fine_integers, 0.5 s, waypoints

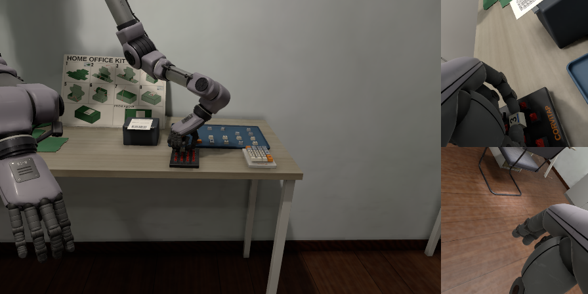R 611 -158 93, 0 0 -100, 100 0 0, 96, tips 15 -12 123, 26 105 124, 5 106 125, -16 106 122, -40 102 103. L 340 355 23, 0 0 -100, 51 86 0, 5, tips 16 -31 109, 22 -59 110, 5 -44 71, -11 -40 63, -27 -38 56. Base. Camera 1139 -298 460, -64 67 -38, 70 71 6
61101,-15839,9315,22215,22214,-1,9600,1501,-1204,12307,2592,10541,12444,500,10633,12533,-1610,10617,12174,-3972,10201,10319,34028,35458,2296,-8207,-30277,-59,511,1551,-3136,10863,2193,-5895,11040,500,-4400,7051,-1138,-4016,6264,-2720,-3810,5647,0,0,0

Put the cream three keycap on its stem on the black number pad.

61082,-15851,9268,22218,22211,-6,9600,1499,-1201,12307,2592,10539,12445,500,10631,12533,-1610,10615,12175,-3972,10200,10320,34041,35456,3001,-8084,-30385,32,1103,1520,-2651,10849,2194,-6212,11039,500,-4391,7124,-1131,-4015,6317,-2699,-3831,5712,2,7,4
